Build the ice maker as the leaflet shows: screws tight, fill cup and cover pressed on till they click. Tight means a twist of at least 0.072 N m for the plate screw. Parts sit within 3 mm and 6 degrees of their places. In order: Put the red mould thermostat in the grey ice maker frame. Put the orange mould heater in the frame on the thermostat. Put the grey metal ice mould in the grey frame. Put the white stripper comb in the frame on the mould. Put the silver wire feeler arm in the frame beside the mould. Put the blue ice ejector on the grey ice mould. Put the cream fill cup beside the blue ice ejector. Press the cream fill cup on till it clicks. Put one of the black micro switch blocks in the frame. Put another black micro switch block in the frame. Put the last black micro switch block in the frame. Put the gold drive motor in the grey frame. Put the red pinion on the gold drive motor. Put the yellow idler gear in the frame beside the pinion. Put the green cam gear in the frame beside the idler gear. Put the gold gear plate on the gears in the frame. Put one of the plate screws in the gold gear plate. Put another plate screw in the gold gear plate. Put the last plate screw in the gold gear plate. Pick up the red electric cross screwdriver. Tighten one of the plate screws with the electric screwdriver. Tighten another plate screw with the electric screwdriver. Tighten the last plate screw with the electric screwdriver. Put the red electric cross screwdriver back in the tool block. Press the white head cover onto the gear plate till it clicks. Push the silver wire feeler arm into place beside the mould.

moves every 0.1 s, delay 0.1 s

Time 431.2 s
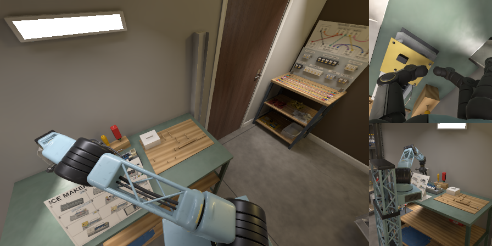C543 R335705362500600500411500545011t500482658i530624657m500516661r470624657e427593307

hold
R501499500
R502493500
R506486501
R519481505
R534481510499499500500
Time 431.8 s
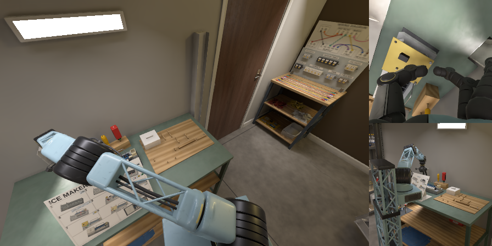C543 R336703362500600500411500545011t500482658i530624657m500516661r470625657e428591307

R550485514
R561491517
R566496518500499499500e525455502
R567498519500498499500e525461504
R567499519e526465507
